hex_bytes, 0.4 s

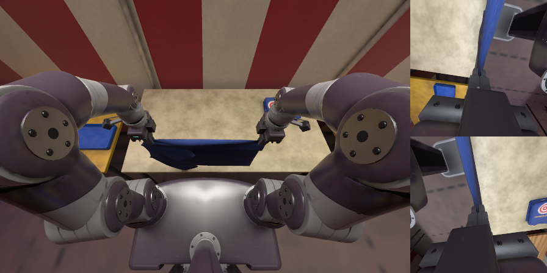R 220 516 276, 0 100 1, 1 -1 100, 4. L -215 516 280, 0 100 -1, 1 -1 -100, 4. Base. Head 0 60. Camera 916, 0 87 50, 100 0 0

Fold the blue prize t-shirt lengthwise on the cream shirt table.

7F78CF9B7800800800FDF8037299B9800800800FFF800800800800800
